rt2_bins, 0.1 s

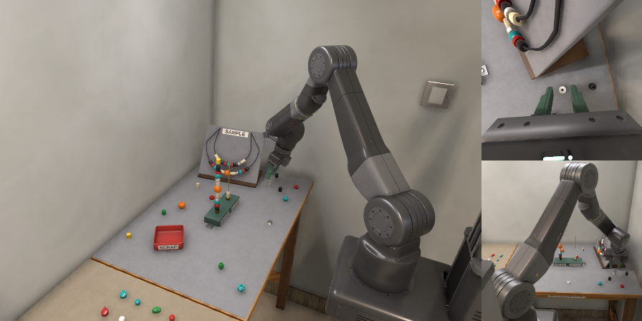R 507 -410 48, 30 -5 -95, -17 -99 0, 31. Base. Camera 162 775 748, 33 -82 -47, -91 -40 5

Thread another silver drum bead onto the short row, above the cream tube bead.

0 128 128 122 128 128 128 183 128 128 128
